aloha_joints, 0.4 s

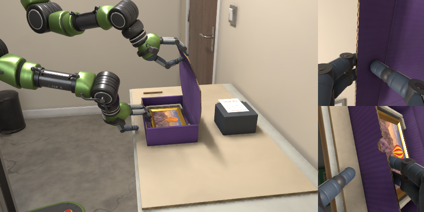R joints 23 -15 94 27 -80 -27, 455 -242 911, 77 28 -57, 64 -30 71, 44, tips 0 -31 145, 12 30 147, -12 30 146. L joints -50 27 74 -17 -76 35, 610 -249 1130, 91 -25 -33, -32 9 -94, 4, tips 0 8 142, 12 -13 145, -12 -13 145. Torso joints 822. Base. Camera 180 -1100 1389, 34 84 -42, 93 -38 -2
[-0.878, 0.465, 1.294, -0.304, -1.320, 0.619, 0.03, 0.000, 0.008, 0.142, 0.012, -0.013, 0.145, -0.012, -0.013, 0.145, 0.398, -0.264, 1.645, 0.469, -1.391, -0.470, 0.35, 0.000, -0.031, 0.145, 0.012, 0.030, 0.147, -0.012, 0.030, 0.146, 0.822, 0.000, 0.000, 0.000]

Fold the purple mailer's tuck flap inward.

[-0.916, 0.379, 1.279, -0.457, -1.103, 0.739, 0.00, 0.000, -0.006, 0.135, 0.012, 0.004, 0.138, -0.012, 0.002, 0.139, 0.398, -0.262, 1.643, 0.469, -1.391, -0.471, 0.35, 0.000, -0.031, 0.145, 0.012, 0.030, 0.147, -0.012, 0.030, 0.147, 0.821, 0.000, 0.000, 0.000]
